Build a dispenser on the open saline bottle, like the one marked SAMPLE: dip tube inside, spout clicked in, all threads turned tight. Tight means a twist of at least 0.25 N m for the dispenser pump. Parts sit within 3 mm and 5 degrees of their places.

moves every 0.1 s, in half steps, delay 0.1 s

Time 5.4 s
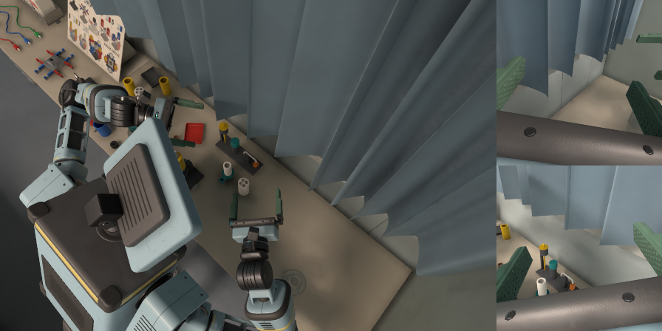C565 R508714329504506600595469498110e528768228 L467704375599507484484512402110e356735424

hold
R500494500 L500494500
R498482499e498484499 L498482499e503490499
R497466496501500498500e495470497 L497464496501500498500e502476496
R497452496e495456497 L496450495e499460493
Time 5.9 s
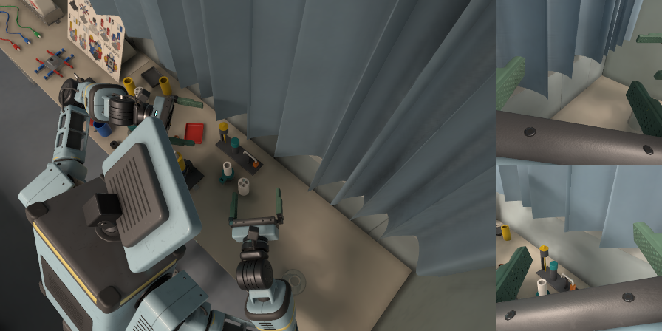C565 R508711329504506600595469498110e528766228 L467700374599507484484512402110e357734424

R496444498e497450501 L497446496e499456493
R496440498501500498500e496446503 L496442498503500499500e498452490
R498446499e492452498 L498446499e494452490
R499452497e489456495 L498452499e490452488
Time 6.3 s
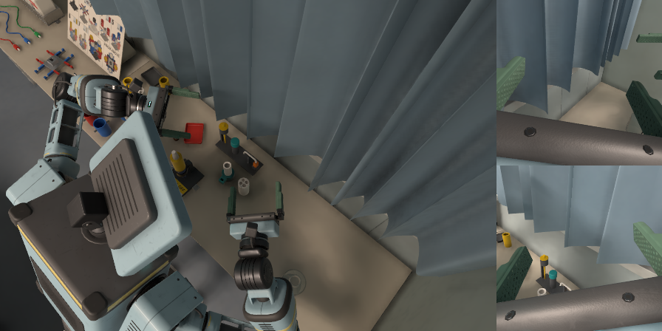C565 R507698328504505600594467498110e527755229 L466688374599506484484513402110e357724422

R499452497502500501500e488456494 L499454497e488450487
R498458499e488460494 L499458497e487454486
R500464500e487464495 L500462500e487460486
R500466500e485466494 L499466502e486462484
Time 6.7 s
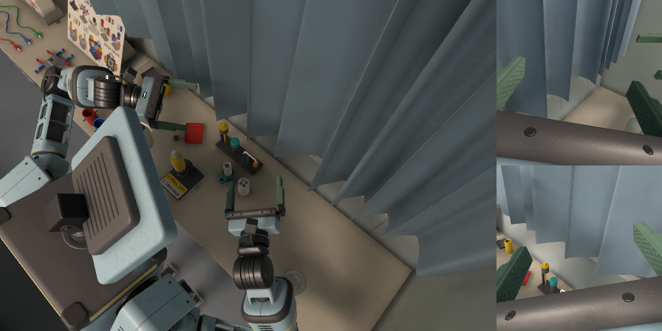C565 R507688328504504600595468498110e525746228 L465678373599506484484513402110e354713419

R501468503e482466495 L501470503e485464481
R504476505497500501500e479470494 L505478507e483468480
R508492506496500503500e478482491 L509494509497500501500e485480481
R510510507 L509510509496500503500e496498491
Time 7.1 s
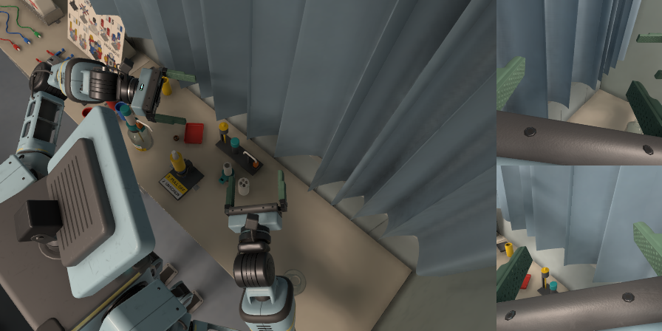C565 R507682328503505600595468498110e521738226 L466672374599506484484513402110e351705415

L506512505
hold
hold
hold
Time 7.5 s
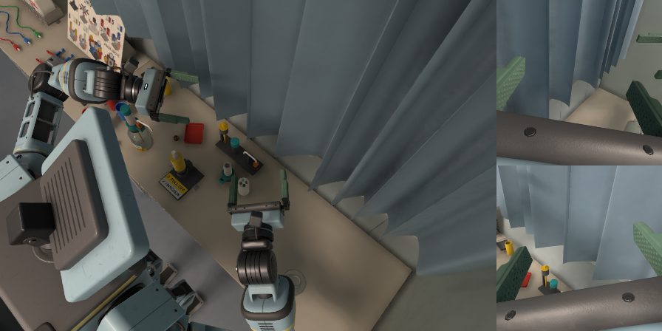C565 R508684330503506600595469499110e519739226 L467674375599507484483512402110e351706414

B499499501
B496494503
B492487506
B488480510
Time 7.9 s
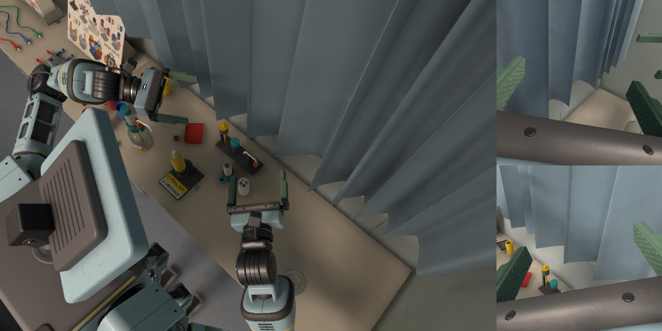C565 R508684329503507600595469499110e520738225 L467674374599507485484511402110e350705413

R500498491 B484473514
B481469516
B479467516
B480468516
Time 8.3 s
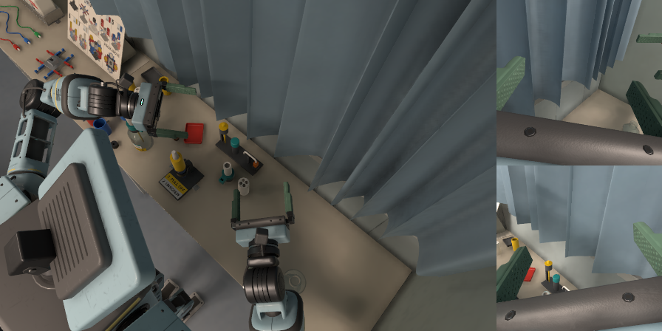C565 R510684321499506600595469503110e525738218 L467673365599507488488512401110e349705399

B481470516
B484474514
B487479511
B492486507
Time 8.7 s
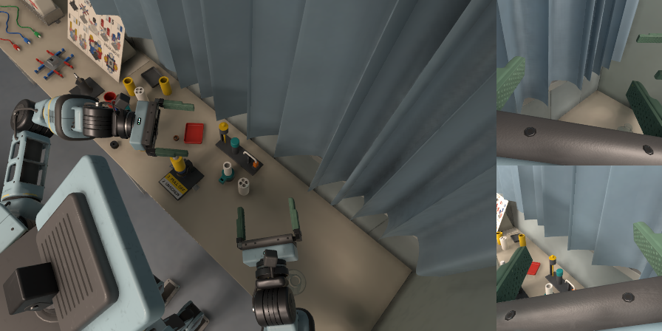C565 R512683310494506600595469507110e532738209 L467673351600507493493512401110e348705382

B496493503
hold
hold
hold
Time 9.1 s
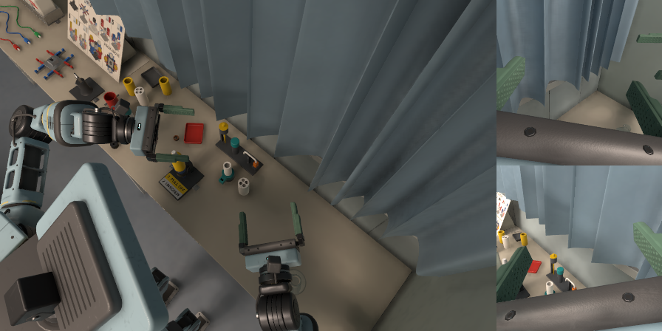C565 R513684308493506600595469508110e535738206 L468673349600507494494512401110e348705376

hold
hold
R507526495
R514554489
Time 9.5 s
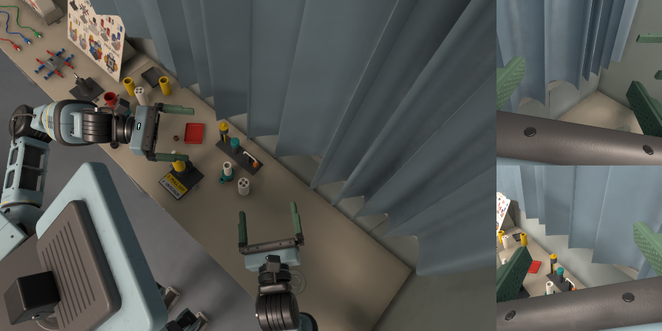C565 R513684308493506600595469508110e535738206 L468673349600507494493512401110e348705377

R520576483497502501500e469550446
R525586477496504503500e455576461 L501500498
R528600472495506504500e439598469
R528610467495508506500e428592456
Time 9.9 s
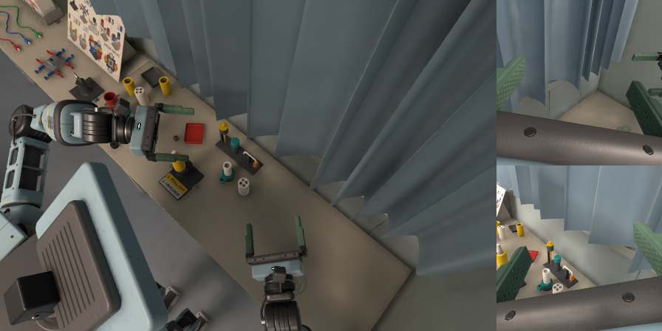C565 R518701304495508600595470507110e528750197 L468673349600507494493512401110e348705377

R528616463492510507500e421576444
R528612458492510507500
R527614456491512509500
R524616454490516511500
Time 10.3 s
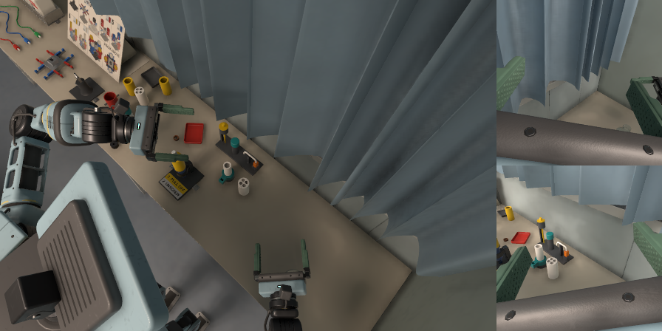C565 R525726295502513599597475501110e511767185 L467673349600506494493512401110e348705377

R520614452490520511500
R519612449489520512500
R518612447490522515500
R516612443490526515500
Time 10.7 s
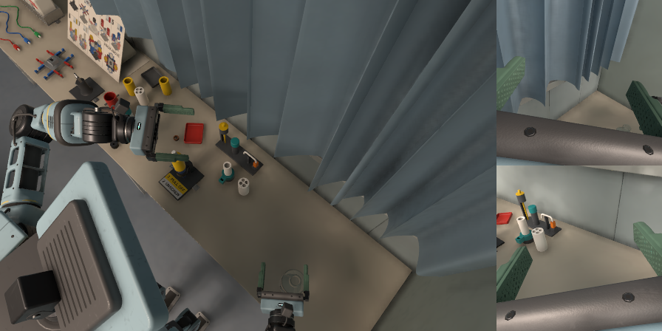C565 R529751284515521597598483489110e490776174 L468673349600507494493512401110e348706377

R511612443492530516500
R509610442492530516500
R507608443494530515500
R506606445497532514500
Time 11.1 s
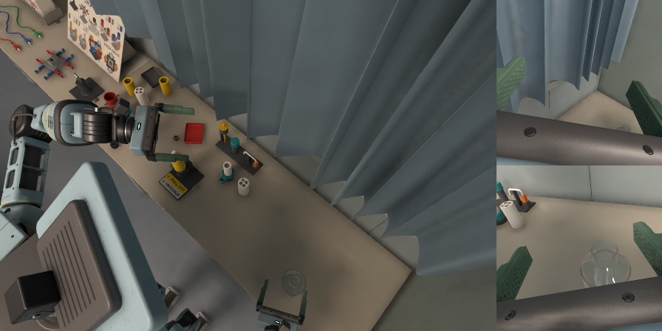C565 R532776271532530590595493469110e467780168 L468673349600507494493512401110e348706377

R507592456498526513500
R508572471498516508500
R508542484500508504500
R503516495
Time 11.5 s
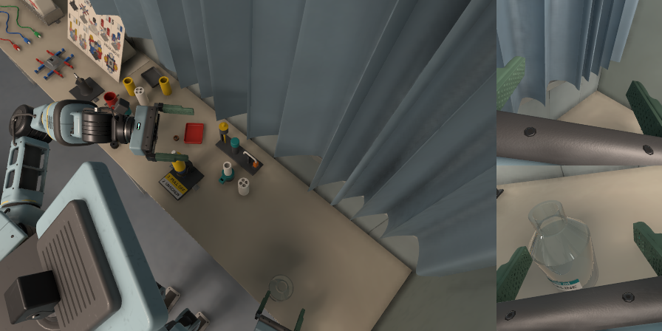C565 R533794263544534583589500454110e450781168 L467673349600507494493512401110e348706377

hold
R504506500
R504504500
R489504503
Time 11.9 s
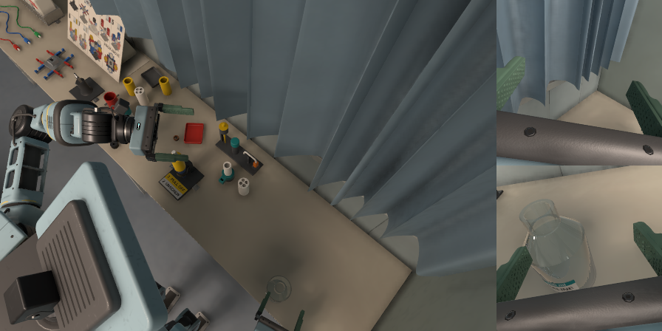C565 R533794263543533584588502453110e450781168 L467673349600507494493512401110e348706377

R470506510
R466516523
R475528532
R494538538
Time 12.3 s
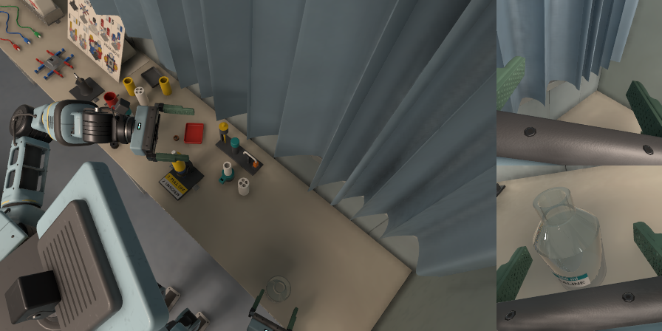C565 R527797266544534583588500453110e445781170 L468673349600507494493512401110e348706377

R511542539
R518538539
R519532537
R514522525
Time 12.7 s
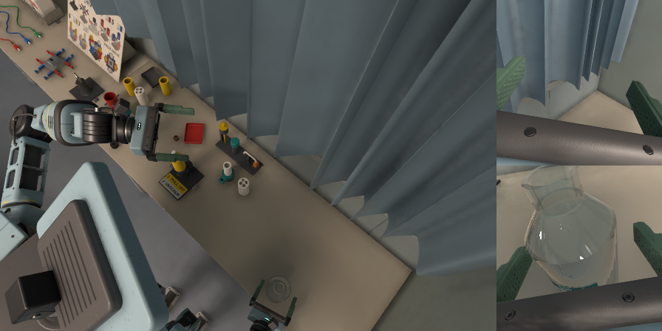C565 R529806274544534583588500453110e446786177 L468673349600507494494512401110e348706377

R506508510
hold
R500500500500502500460
R500500500500502500460
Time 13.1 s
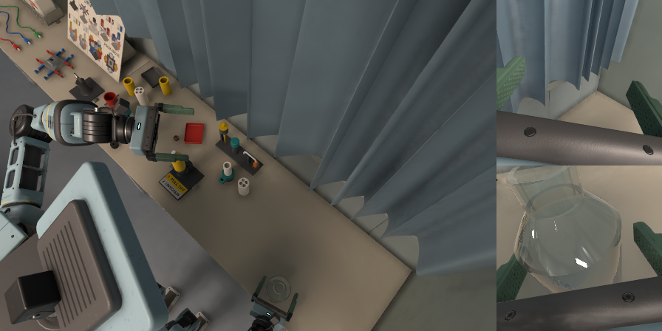C565 R530808277544534583588500453110e448788180 L468673349600507494493512401110e348706377

R500500500500500500460
R501500498500500500460
R501500498500500500490
R501500498500500500490
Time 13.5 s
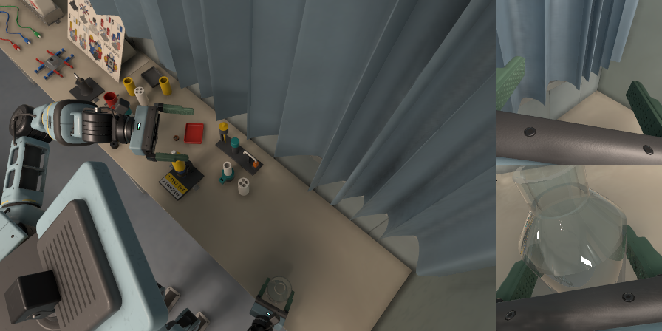C565 R530808277544534583588500453082e447788181 L468673349600507494493512401110e348706377

R500500500500500500490
hold
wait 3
R500484500 L511524514499490506460
R497470501500498500500 L525554531495478513460
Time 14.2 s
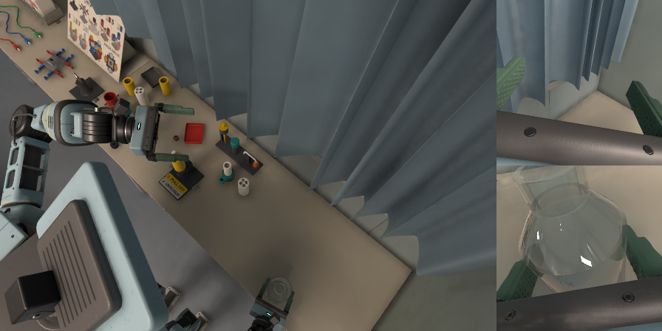C565 R530808276544534583588500453082e447788181 L468673349600507494493512401110e348706377

R487474516500492500500 L533586546493466519460
R471488535500486500500 L534608556490454524460
R452496554501480498500 L532620561488446523463
R441500567501474498500 L525622560487442520500
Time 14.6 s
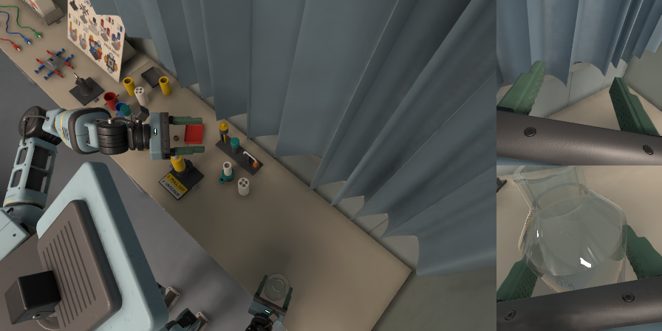C565 R527803280540534585591500458082e448789182 L474690359596520518516507402063e355709377

R436502573500470500500 L518626561488438519500
R434500572500470500500 L515626559490436515500
R433500569500470500500 L510626559493434510500
R433500569500470500500 L507626557496434507500
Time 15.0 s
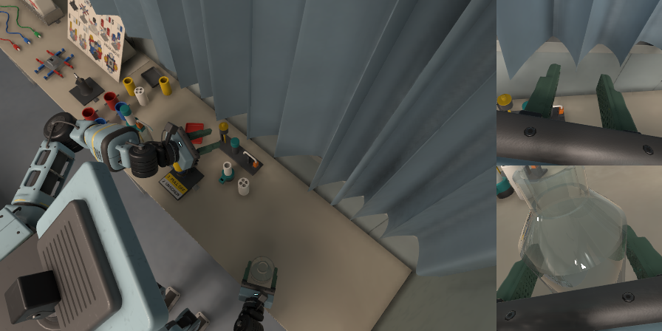C565 R513804295521534592597500477082e453790185 L478717372576535554557503418041e369717376

R433498569500470500500 L504624558499432502500
R433496569500470500500 L502622557504432497500
R434498567500468500500 L500618556509434496500
R436496564500468500500 L499612555513438496500
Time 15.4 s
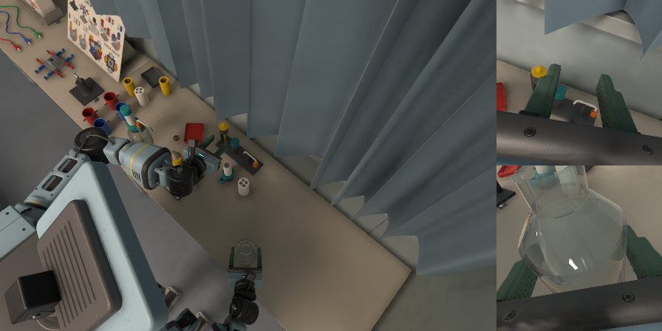C565 R498804310500534594600500500082e460793192 L479743385541536584589503455041e386730370

R441496558500468500500 L499600554513446496500
R447498551500468500500 L500586552513456496500
R451498547500468500500 L502574553511464497500
R455498544500470500500 L504562554508474497500
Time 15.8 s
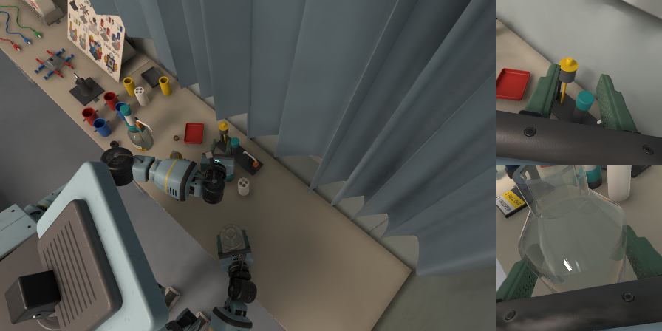C565 R485803323478534591597499524082e469794202 L479765396505526596600501494041e401741359

R463500537500474500500 L505544547505486498500
R479500519 L502524528
R494498504502496501500 L500508509
hold
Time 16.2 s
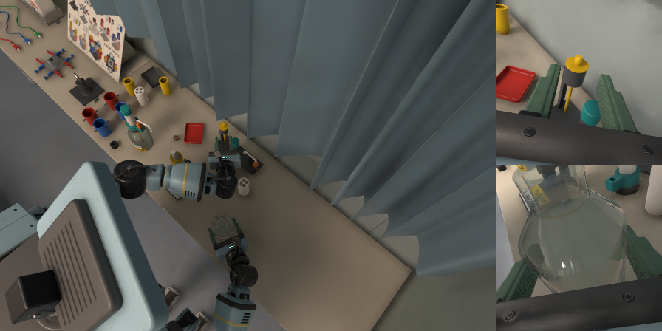C565 R477803330462534586591500541082e475794210 L480774406493522597600500508041e408745351

R501500498500500500500
R502502501
R501512503499500502500 L502500501500498500500
R499520502 L500500500
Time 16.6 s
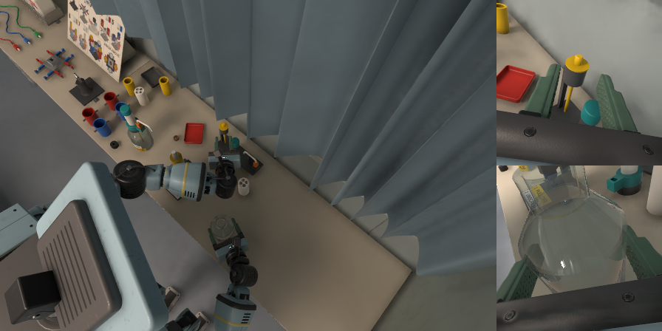C565 R477803330462534586591500541082e475794210 L480774406493522597600500507041e408745351

R499520502
R500516500
R500508500
hold
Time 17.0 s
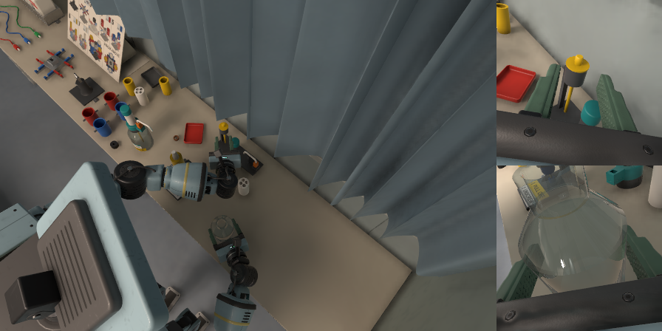C565 R477807331461534586591500541082e475794210 L480774406492522597600500508041e408745351

R500506500498500499500
hold
hold
L502506519
L501514537500502500500
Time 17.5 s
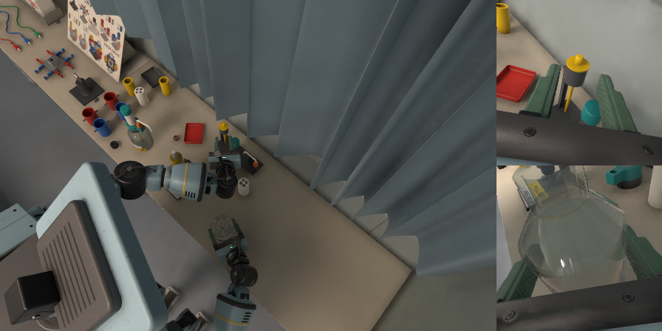C565 R477807331461534586591500541082e475794210 L480774405492522597600500508041e408745351

L498516548
L498516553
L499514554
L498512553
